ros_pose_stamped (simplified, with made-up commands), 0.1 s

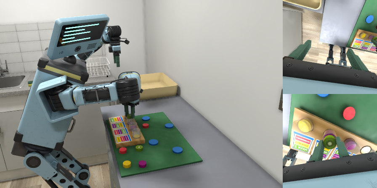R 405 -112 90, 0 0 -100, 61 -79 0, 34. L 398 216 326, 0 0 -100, 0 -100 0, 100. Base. Camera 170 -1415 717, 22 91 -35, 97 -25 -4
right_pose: {position: {x: 0.4054, y: -0.1117, z: 0.0899}, orientation: {x: 0.947, y: 0.323, z: -0.003, w: 0.000}}
right_gripper: {position: 0.0338}
left_pose: {position: {x: 0.3976, y: 0.2159, z: 0.3264}, orientation: {x: 1.000, y: 0.001, z: 0.000, w: 0.000}}
left_gripper: {position: 0.1000}
base: {forward: 0.0000, left: 0.0000, turn_left: 0.000}

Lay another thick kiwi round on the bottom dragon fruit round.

right_pose: {position: {x: 0.4061, y: -0.1115, z: 0.0880}, orientation: {x: 0.946, y: 0.323, z: -0.002, w: -0.001}}
right_gripper: {position: 0.0457}
left_pose: {position: {x: 0.3975, y: 0.2160, z: 0.3271}, orientation: {x: 1.000, y: 0.001, z: 0.000, w: 0.000}}
base: {forward: -0.0001, left: 0.0001, turn_left: 0.000}
